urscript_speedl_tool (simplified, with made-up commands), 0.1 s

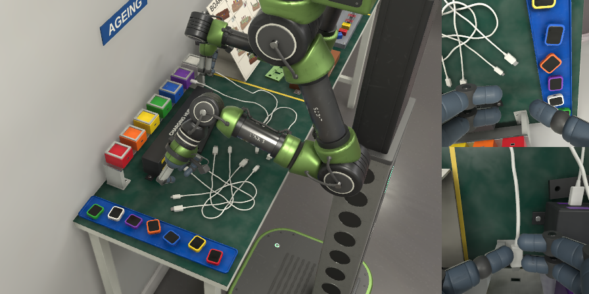R -37 1191 1499, 3 100 2, -33 3 -94, 5, tips 0 -10 129, 12 11 130, -12 12 131. L -115 1119 967, -14 98 14, -69 0 -73, 25, tips 0 22 130, 12 -21 131, -12 -21 131. Base. Camera 1292, 0 72 69, 100 0 0

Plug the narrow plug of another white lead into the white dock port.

right: speedl(in_tool([-0.024, -0.004, -0.002, -0.38, 0.10, -0.09]), a=5)
right: rq_move(255)
right: set_thumb([0.000, 0.000, 0.000])
right: set_index([0.000, 0.000, 0.000])
right: set_middle([0.000, 0.000, 0.000])
left: speedl(in_tool([0.000, 0.000, 0.000, 0.00, 0.00, 0.00]), a=5)
left: rq_move(204)
left: set_thumb([0.000, 0.000, 0.000])
left: set_index([0.000, 0.000, 0.000])
left: set_middle([0.000, 0.000, 0.000])
set_base([0.000, 0.000, 0.00])
